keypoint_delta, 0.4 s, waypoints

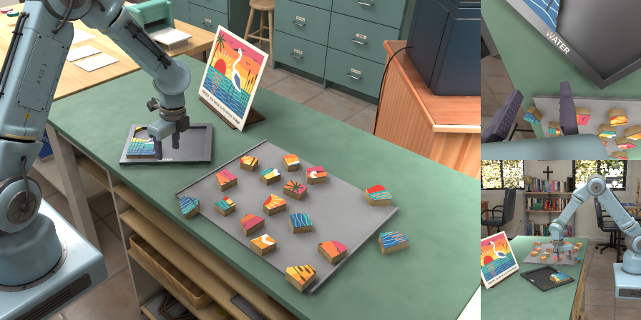R -182 672 992, -5 100 -5, 54 7 84, 56. Base. Camera 754, 0 59 81, 100 1 0

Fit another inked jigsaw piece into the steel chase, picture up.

R569500399472502539527500477 B500500500
